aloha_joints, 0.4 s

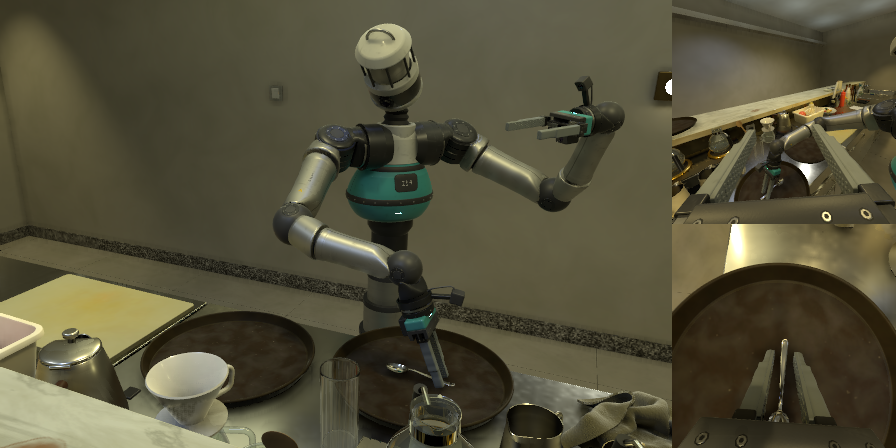R joints 58 41 -71 83 -111 63 -6, 509 -141 19, 26 26 -93, 71 -71 0, 27. L joints 53 38 -4 101 -58 82 -27, 392 100 470, 6 -100 -7, -100 -7 5, 80. Torso joints 262. Camera 1293 -671 629, -89 35 -31, 36 93 1
[0.927, 0.663, -0.075, 1.758, -1.014, 1.426, -0.471, 1.00, 1.018, 0.710, -1.236, 1.448, -1.933, 1.105, -0.113, 0.33, 0.262]

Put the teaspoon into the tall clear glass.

[0.928, 0.662, -0.077, 1.756, -1.014, 1.426, -0.472, 1.00, 1.019, 0.705, -1.237, 1.438, -1.930, 1.104, -0.123, 0.27, 0.262]
